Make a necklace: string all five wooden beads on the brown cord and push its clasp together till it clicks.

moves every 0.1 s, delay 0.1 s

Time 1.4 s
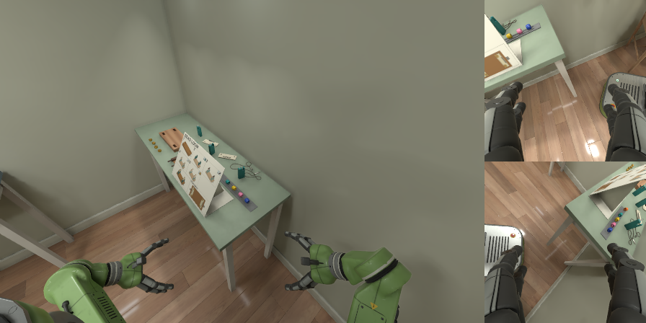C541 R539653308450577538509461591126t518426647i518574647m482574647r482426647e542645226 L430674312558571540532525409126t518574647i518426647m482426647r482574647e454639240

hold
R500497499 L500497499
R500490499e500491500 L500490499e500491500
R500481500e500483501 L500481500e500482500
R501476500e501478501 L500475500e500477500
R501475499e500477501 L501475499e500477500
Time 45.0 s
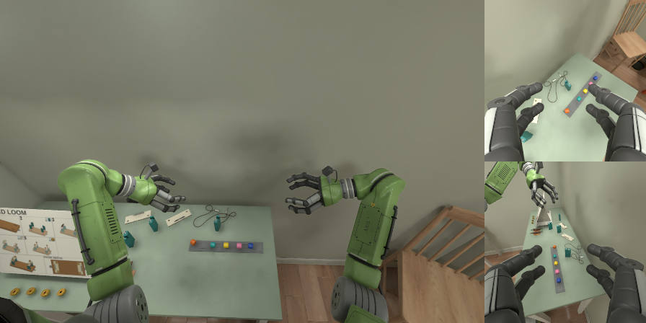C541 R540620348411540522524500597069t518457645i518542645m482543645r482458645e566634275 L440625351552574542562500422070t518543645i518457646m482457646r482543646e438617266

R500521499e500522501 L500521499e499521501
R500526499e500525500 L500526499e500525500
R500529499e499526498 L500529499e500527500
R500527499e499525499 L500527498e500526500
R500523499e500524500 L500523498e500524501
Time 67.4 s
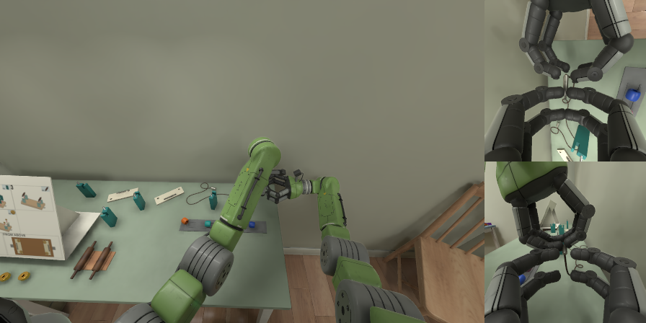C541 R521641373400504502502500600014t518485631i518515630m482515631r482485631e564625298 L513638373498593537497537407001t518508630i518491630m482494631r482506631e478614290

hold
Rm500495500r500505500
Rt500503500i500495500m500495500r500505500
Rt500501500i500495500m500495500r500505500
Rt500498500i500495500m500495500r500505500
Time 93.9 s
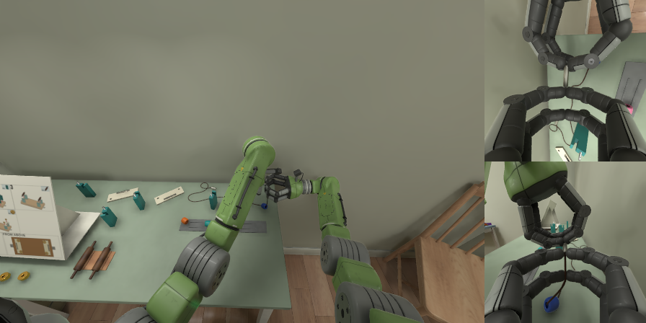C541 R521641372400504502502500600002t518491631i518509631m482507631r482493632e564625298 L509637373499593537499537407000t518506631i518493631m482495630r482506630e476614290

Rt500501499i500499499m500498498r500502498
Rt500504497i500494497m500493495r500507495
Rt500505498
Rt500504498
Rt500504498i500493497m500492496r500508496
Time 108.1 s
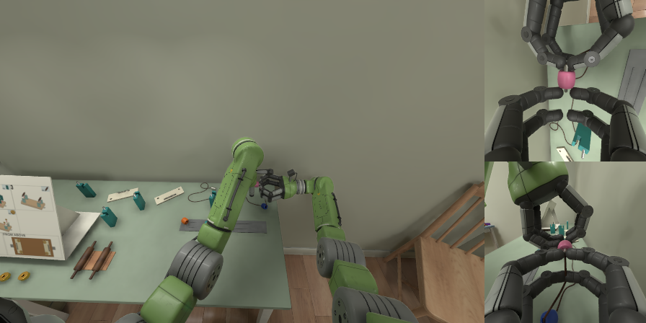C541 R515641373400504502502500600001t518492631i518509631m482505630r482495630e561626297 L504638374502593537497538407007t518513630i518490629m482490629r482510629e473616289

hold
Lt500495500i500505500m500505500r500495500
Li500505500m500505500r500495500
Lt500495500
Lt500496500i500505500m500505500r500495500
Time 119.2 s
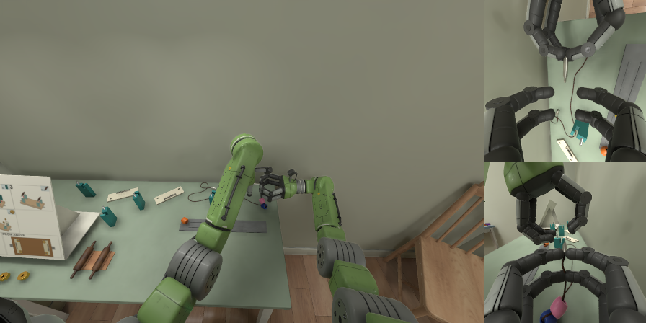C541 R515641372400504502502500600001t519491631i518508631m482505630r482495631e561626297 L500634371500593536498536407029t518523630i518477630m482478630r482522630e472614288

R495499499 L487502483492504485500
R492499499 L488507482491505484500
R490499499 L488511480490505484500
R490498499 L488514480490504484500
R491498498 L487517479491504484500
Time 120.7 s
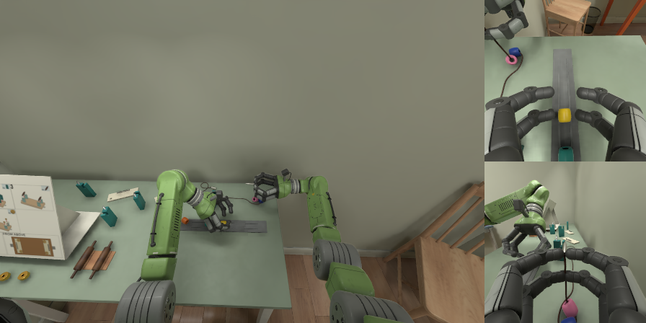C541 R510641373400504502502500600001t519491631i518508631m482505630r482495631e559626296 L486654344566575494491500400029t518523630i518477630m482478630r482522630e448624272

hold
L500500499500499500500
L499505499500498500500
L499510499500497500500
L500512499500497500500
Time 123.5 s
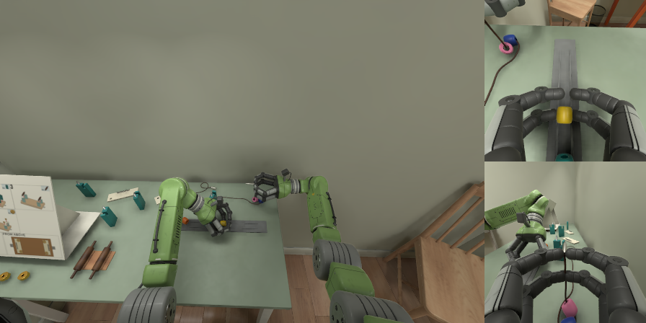C541 R510641373400504502502500600001t519491631i518508631m482505630r482495631e559626296 L486660344566575497496500400007t518513628i518491627m482483630r482517629e448627270

L517474514i500497501
L518469524m500504499
Re500498502 L514467533501499501500m500505499r500496499e505481537
L511466538m500505498r500496498e505477540
L510469539500499501500r500495498e506475541
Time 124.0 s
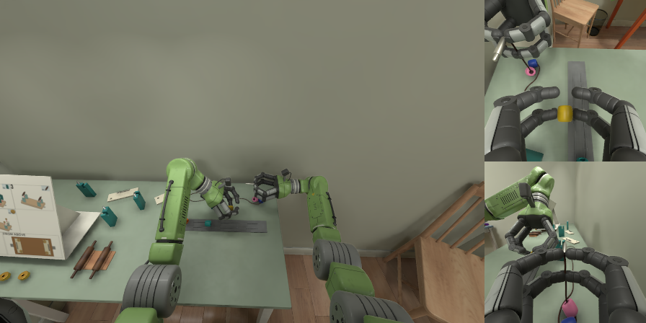C541 R510641373400504502502500600001t519491631i518508631m482505630r482495631e559626297 L493646354565576498497500400015t518516631i518485630m482483632r482518632e451619281

L513475536500499501500r500495497
R500499498500500501500 L516483531501499501500m500505497
L516490520r500494497
L513496509501499501500r500494497
L507499502m500506497
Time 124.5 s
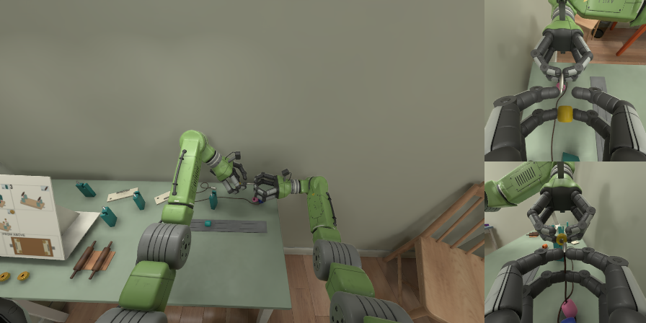C541 R510641372400503502502500600001t519491631i518508631m482505630r482495631e559626296 L500635372563577498497499400016t518516631i518484630m482483631r482517632e454608298

L502500499501499500500r500494497
hold
Lm500506496r500493496
L500500499
L503499499500501500500
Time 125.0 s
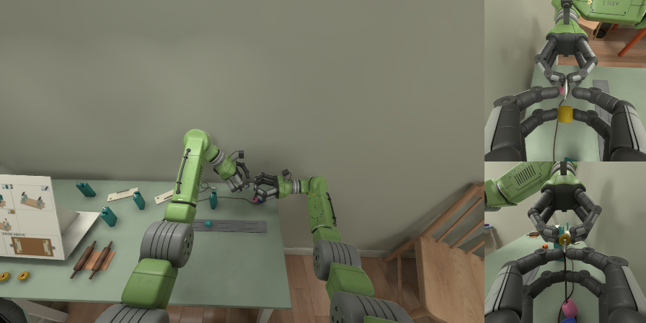C541 R510641372400503502502500600001t519491631i518508631m482505630r482495631e559626296 L502635373563578499499500400016t518516631i518484630m482483631r482517631e455608299

L507499499500502500500m500507497
L509499499r500493497
L510499498
L510500498m500508497
L510500498
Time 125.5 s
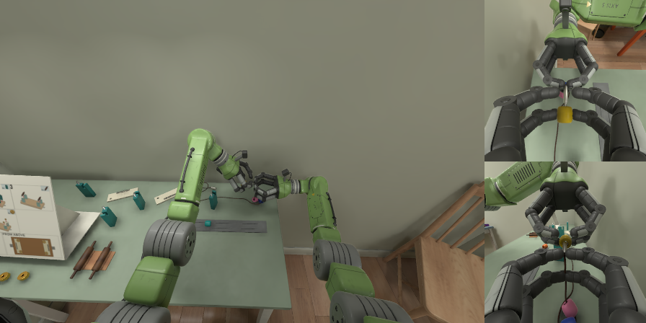C541 R510641372400503502502500600001t519491631i518508631m482505630r482495631e559626296 L506635373563578498497500400016t518516631i518484630m482483630r482517631e457607300

L509500499r500492497
L509499499
L509499498m500509497
L508499498
Lr500492496
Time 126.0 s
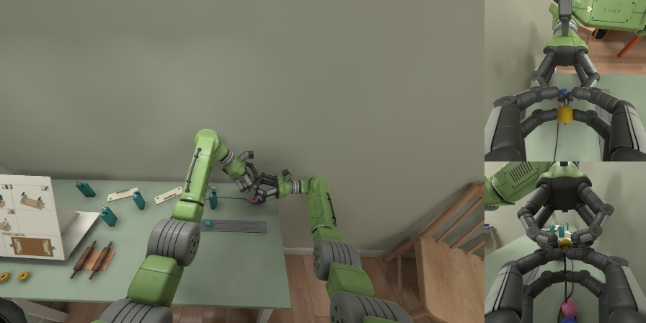C541 R510641372400503502502500600001t519491631i518508631m482505630r482495631e559626296 L511635372563578498497500400016t518516631i518484630m482483631r482517631e459607300

L501499499m500509496
Lr500491496
hold
Lt500503499i500497500m500506496r500494496
Lt500506499i500493500m500502496r500498496
Li500494500m500501496r500499496
Lt500504500m500500497r500500497
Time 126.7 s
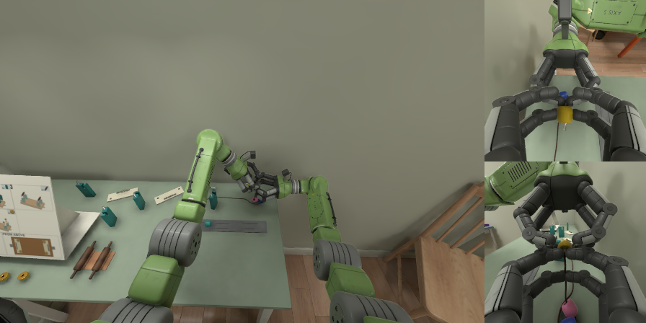C541 R510641372400503502502500600001t519491631i518508631m482505630r482495631e559626296 L512635372563578498497500400020t518518630i518482630m482483630r482517630e460607300

Lm500500498r500501498
Lm500499500r500501500
Lm500498500r500502501
Lm500498501r500502502
L499499499500500501500m500497502r500502502
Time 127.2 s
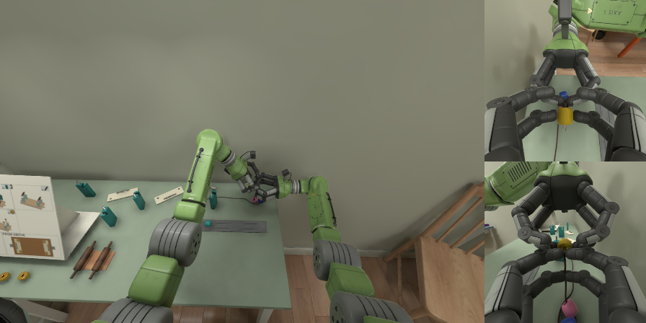C541 R510641372400503502502500600001t519491631i518508631m482505630r482495631e559626296 L512635372563578498497500400028t518522630i518478630m482481628r482519628e460607300

L497499498502500503500r500502502
L494499498504499506500m500498502
L489499497506498510500
L486500497507497513500
L485500497508497515500r500501500
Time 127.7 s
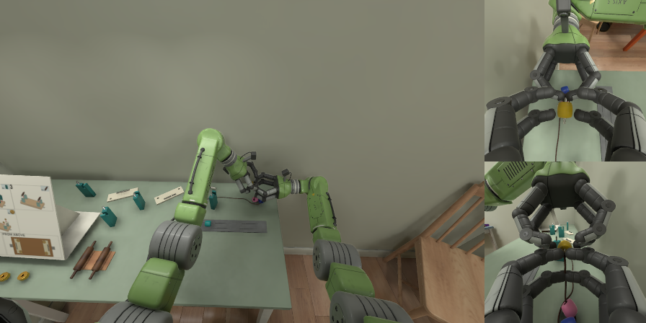C541 R510641372400503502502500600001t519491631i518508631m482505630r482495631e559626296 L510635372556583503498505400028t518522630i518478630m482478630r482521630e461608298

L485500497509497516500t500496500i500503500m500503500r500497500
L486500497509497516500t500494500i500505500m500505500r500495500
L488500498508497515500
L491501499508497515500i500505500m500505500r500495500
L493502500509497516500t500498500i500505500m500505500r500496500
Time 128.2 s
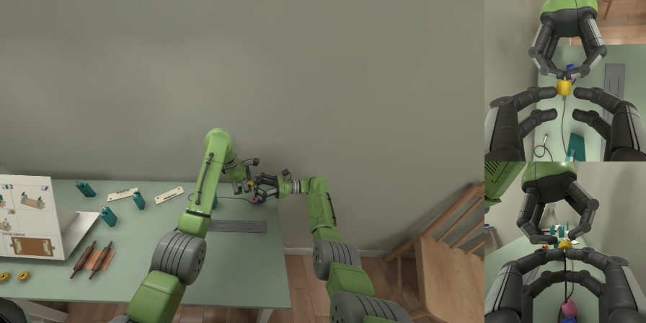C541 R510641373400503502502500600001t519491631i518508631m482505630r482495631e559626296 L502636372531593519500520402020t518517630i518482630m482482631r482518630e464611292

L494502501509497516500t500498500
L495501501508497515500t500497500r500498500
L496501500507498513500t500500499i500503499m500503499r500497499
Re500498502 L497501500506498510500t500497498i500507497m500507497r500492497e509509498
L499500499504499506500t500500499i500501500m500501500r500499500
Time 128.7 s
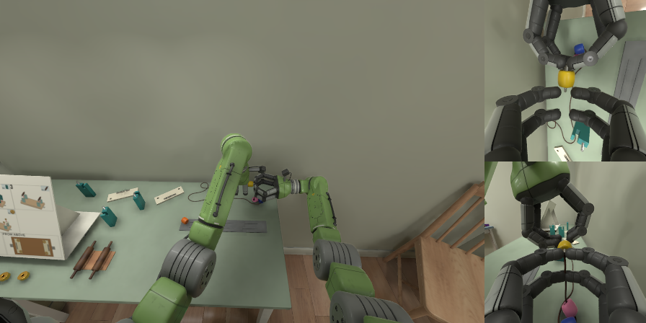C541 R510641373400503502502500600001t519491631i518508631m482505630r482495631e559626296 L498637373504594534498534406012t518514630i518487630m482487630r482514630e469614289

L502500499502499503500t500496499i500505498m500505498r500495498
R499499499 Lt500500502i500496502m500496502r500504502
L501500499500500501500
hold
Lt500495501i500504501m500504501r500496501
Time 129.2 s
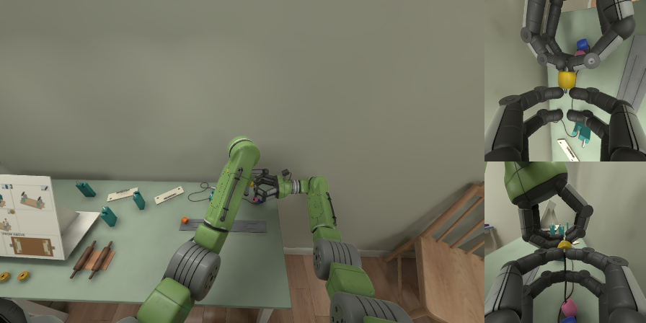C541 R510641373400503502502500600001t519491631i518508631m482505630r482495631e559626296 L498637373497593538497538407008t518513630i518489630m482489630r482511630e471616288

Lt500494500i500505500m500505500r500495500
Lr500495500
L499499499t500495500i500506500m500506500r500495500
Lt500499498i500503498m500503498r500497498
Lt500496496i500508494m500507495r500493495
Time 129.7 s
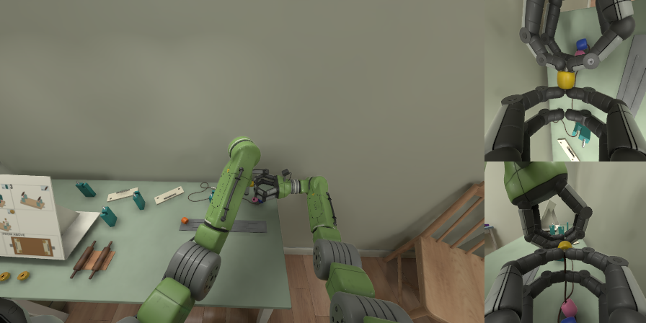C541 R510640373400503502502500600001t519491631i518508631m482505630r482495631e559626296 L498637373497593538497537407001t518508631i518491631m482492631r482508631e471616288

Lt500494494i500510492m500509493r500491493
Lt500497498i500505497m500504497r500495497
Lt500496499i500505498m500505498r500495498
hold
Lt500496498
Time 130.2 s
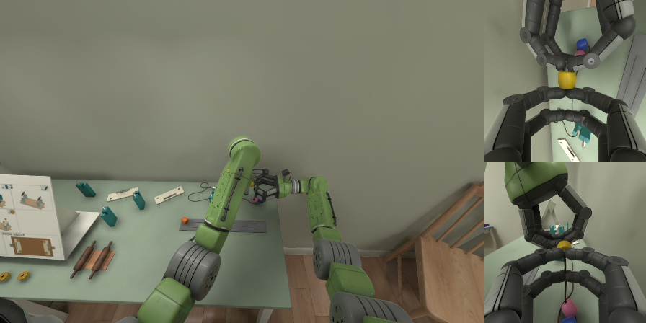C541 R510640373400503502502500600001t519491631i518508631m482505630r482495631e559626296 L498637374497593538497537407000t518507630i518493630m482494629r482506629e471616288

hold
Li500507497m500506497r500494497
Ri500488493m500489493r500511493
Rt500503497i500495496m500496496r500504496
Rt500497499i500503499m500505499r500495499 Lt500497498i500505498m500504498r500496498
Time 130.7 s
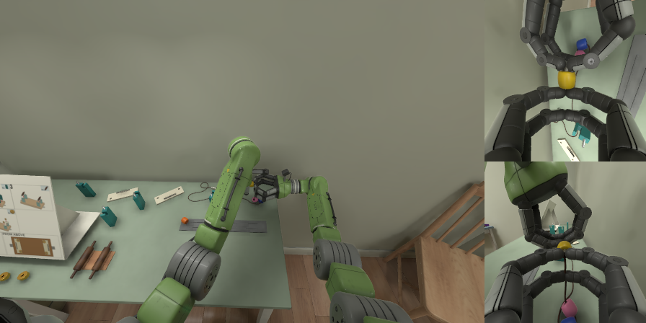C541 R510641373400503502502500600001t519491631i518508631m482505630r482495631e559626296 L498637373497593538497538407000t518507630i518493630m482494630r482506630e471616288

Rt500495500i500505500m500508501r500492500
Ri500506500m500509501r500491501
Rm500507501r500493501
Ri500502500m500502500r500498500
hold
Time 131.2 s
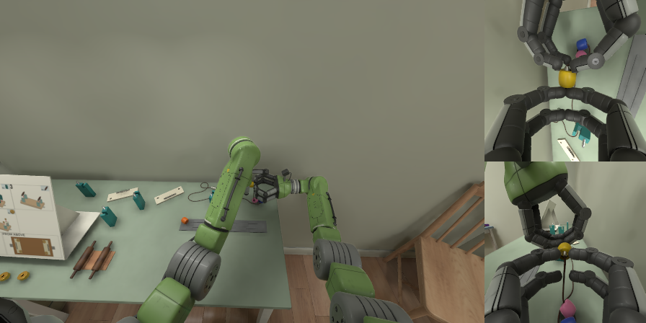C541 R510640373400503502502500600010t519487631i518513630m482514630r482486630e559626296 L498637373497593538497537407000t518507630i518493631m482494630r482506630e471616288

Rt500495500i500505500m500504500r500496500 L499498499500500501500
Rt500490500i500510500m500509500r500491500 L500497499500500505500
L501495499500500510500
L501492499501500515500
L501490498501500518500
